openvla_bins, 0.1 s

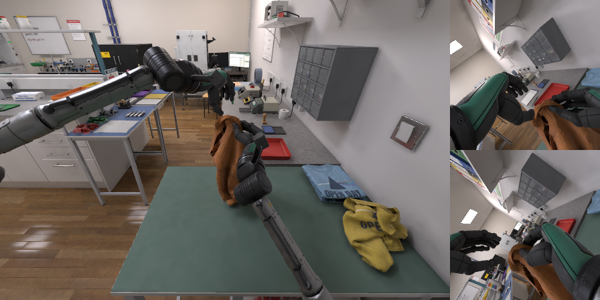R 34 -71 537, -57 -56 60, 82 -30 48, 0, tips 17 45 122, 21 59 126, 5 57 125, -12 52 122, -27 55 109. L 0 -133 526, 27 50 82, -46 82 -35, 44, tips 15 -18 124, 21 -76 125, 4 -76 125, -12 -77 121, -28 -79 109. Base. Head 0 30. Camera 1448, 0 -85 -52

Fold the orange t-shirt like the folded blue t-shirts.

128 128 128 128 128 128 0 128 128 128 128 128 128 128 128 128 128 128 128 128 128 128 122 124 122 130 134 129 117 128 128 128 128 128 128 128 128 128 128 128 128 128 128 128 128 128 128 128 128
